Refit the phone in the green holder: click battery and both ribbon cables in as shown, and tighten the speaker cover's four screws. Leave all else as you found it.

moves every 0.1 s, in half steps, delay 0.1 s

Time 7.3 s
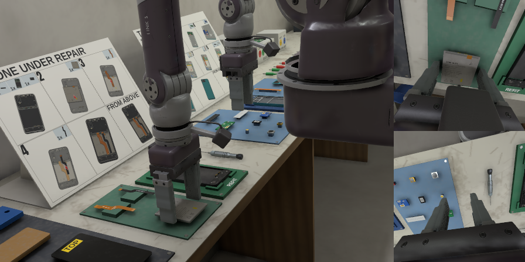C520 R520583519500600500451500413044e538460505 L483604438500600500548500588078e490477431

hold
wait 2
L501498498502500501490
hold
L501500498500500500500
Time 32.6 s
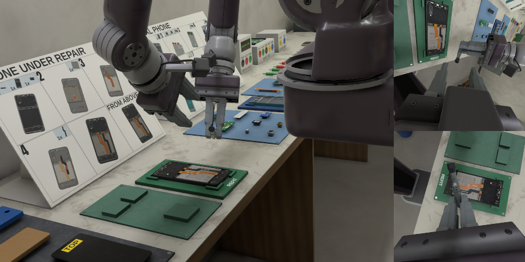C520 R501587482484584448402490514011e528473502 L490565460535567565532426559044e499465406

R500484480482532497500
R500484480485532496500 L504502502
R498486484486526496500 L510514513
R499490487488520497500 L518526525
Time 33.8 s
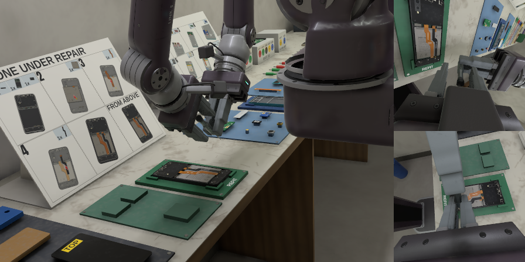C520 R500583476468575442412500548011e531472502 L497577472536567565532426559044e499475415

L506504507501502498482
L511510515
L510510513
L507504505
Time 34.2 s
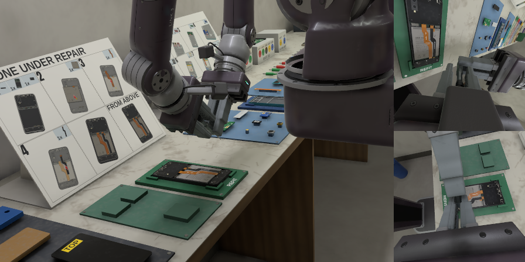C520 R500583476468575442412500548011e531472502 L498578474537567565532425558026e499477417

L504500502500500500500
hold
hold
L501498498500500500474
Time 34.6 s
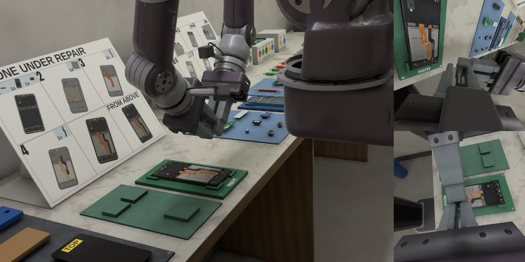C520 R500583476468575442412500548011e531472502 L499579475537567565532425558026e499478418

hold
hold
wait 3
R501500498500500500521
hold
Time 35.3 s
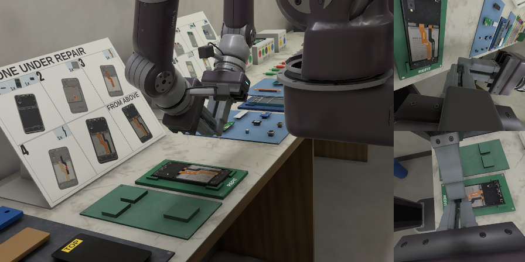C520 R500583476468575442412500548011e531472502 L499579475537567565532426558012e499477418

hold
hold
R507490505
R513476516
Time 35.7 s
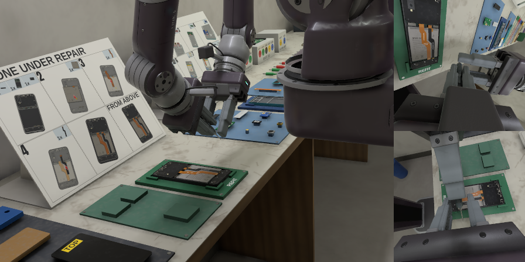C520 R500583476468575442412500548032e531472503 L498579475537567565532425558012e499477418

R522464535 L503500499497502503500
R534460558 L504500500487504510500
R545472574 L506500501478504515500
R551496585500500500500 L508500501474506519500
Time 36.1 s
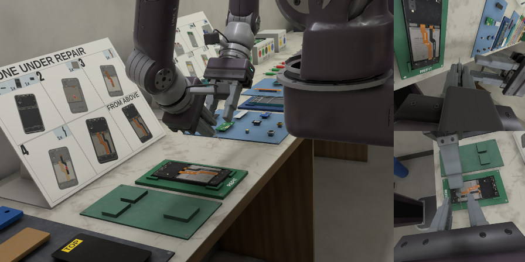C520 R506576486468575442412500548032e540465510 L499579475535572559537431562012e501474420

R552510587 L507500503472506520500
R549514584 L506500502470506520500
R541514572 L504500500470508520500
R533510551 L505498498472508520500
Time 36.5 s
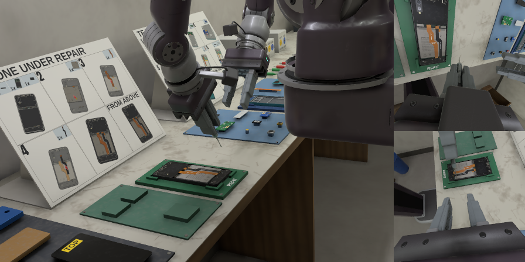C520 R516578505467574441413500548032e549470522 L500580475525588540549453573012e506467426

R520506528 L505496498471506522500
R509502510 L503496497469506522500
L505500498470506520500
L504504500472506520500
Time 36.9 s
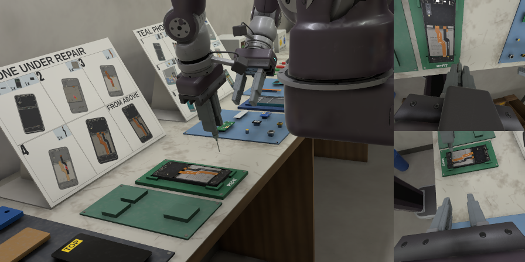C520 R520579511468574441412500548032e551471524 L501579475514597520558476578012e509462434

L502512501476506520500
L500524500483504514500
L499524497492502508500
hold
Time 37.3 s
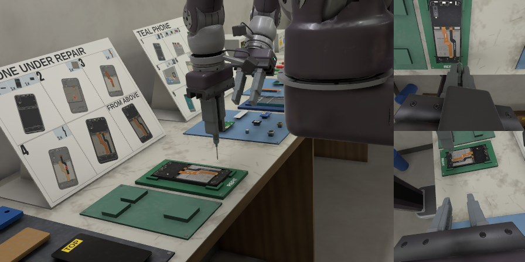C520 R520579511468574442412500548032e551471524 L501583476501600501563498578012e513464444

hold
L501498498
hold
L503500497500474500500
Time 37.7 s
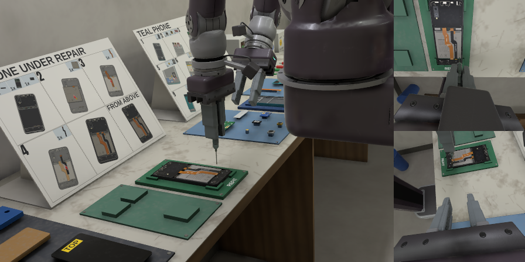C520 R520579511468575442412500548032e551471524 L501585476500600501563500578012e514465445

L509502493500428500500
L513502490500398500500
L513502490500390500500
L512502492501388498500
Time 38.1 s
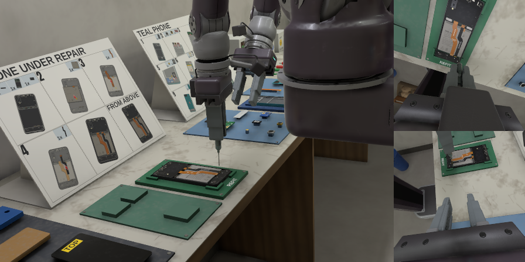C520 R520579511468574442412500548032e551471524 L503585475499600500521500598012e515465445

L511502494501388498500
L509502493500388500500
L509502493500388500500
L507500494502388501500
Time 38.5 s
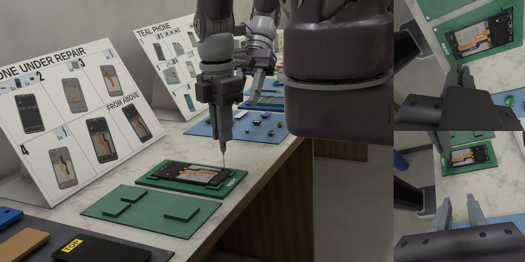C520 R520579511468575442412500548032e551471524 L505586474500600500440500580012e516466445

L504500495502388501500
L504500495500416500500
L502498496500460500500
L501498498500490500500
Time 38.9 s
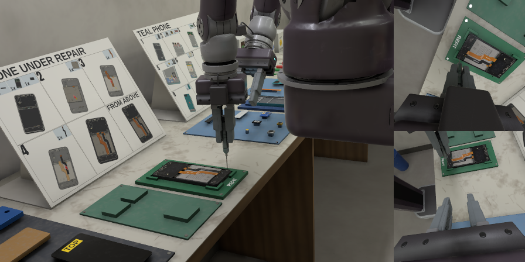C520 R520579511468575442412500548032e551471524 L506586474500600500401500515012e516466445

hold
hold
L499500497
L496500498
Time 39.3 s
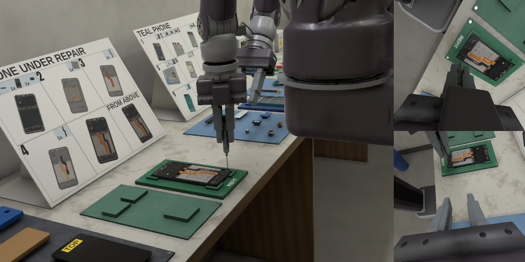C520 R520579511468574442412500548032e551471524 L506587474500600500401500510012e516466445

L498500499500498500500
hold
L501500498
L499502497
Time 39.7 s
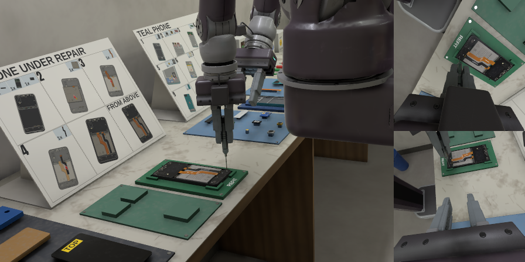C520 R520579511468575442412500548032e551471524 L506587474500600499400500510012e516466445

L500504496
L502504496
L502506496
hold
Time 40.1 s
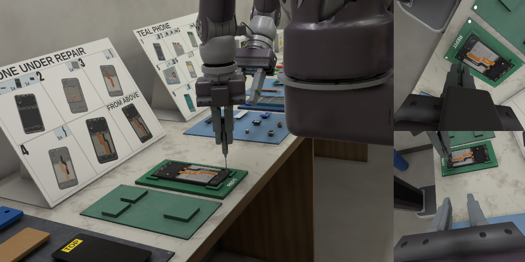C520 R520579511468575442412500548032e551471524 L506587474500600499400500510012e516467445

hold
hold
L502504496501550498500
L504502495501600498500
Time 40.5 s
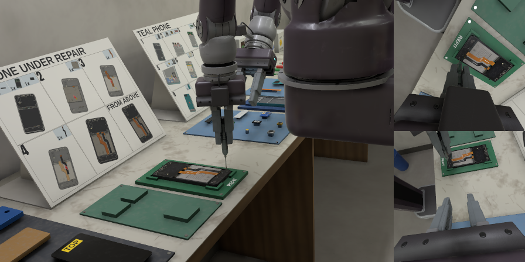C520 R520579511468574442412500548032e551471524 L506587474500600499403500525012e516467445

L504502495500616500500
L504502495500618500500
L502502494500618500500
L502502494500620500500
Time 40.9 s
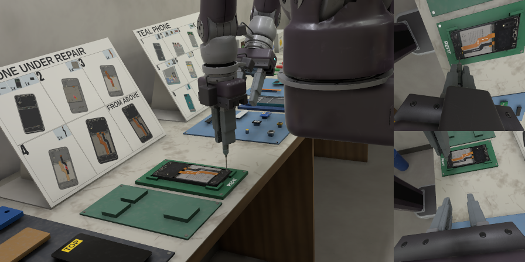C520 R520579511468574442412500548032e551471524 L506587474500600500448500585012e516467445

L501502494498618499500
L501502494498618499500
L501502494500618500500
L501502494499618502500
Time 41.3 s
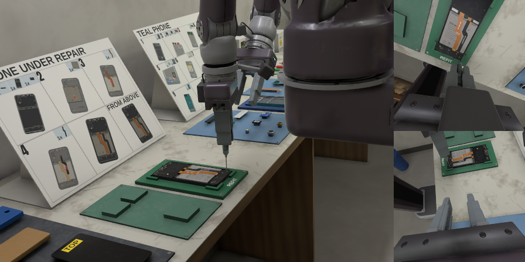C520 R520579511468574442412500548032e551471524 L506587473500600500535500594012e516466445

L500502496499618502500
L502502496498618499500
L500502496498620499500
L500502496499618502500
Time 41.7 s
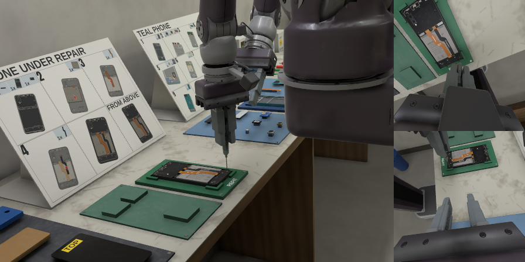C520 R520579511468574442412500548032e551471524 L506587473500600500595500531012e516466445

L500502496499616502500
L500502496500618500500
L499502497500620500500
L499502497499618502500
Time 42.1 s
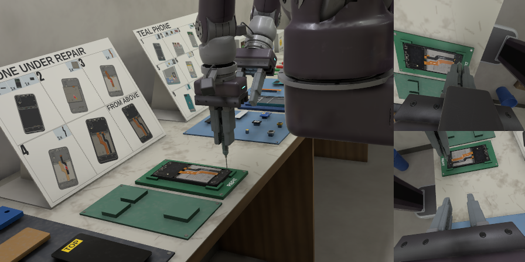C520 R520579511468574442412500548032e551471524 L506587473500600500584500445012e516466445

L501502498499618502500
L501502498500618500500
L501502498500618500500
L501502498500620500500
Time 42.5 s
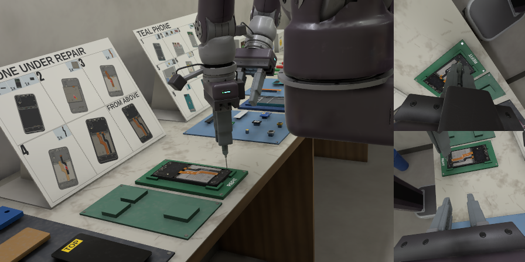C520 R520579511468574442412500548032e551471524 L505587473500600500509500400012e516467445

L501502498500618500500
L502502496500610500500
L502502496500568500500
hold
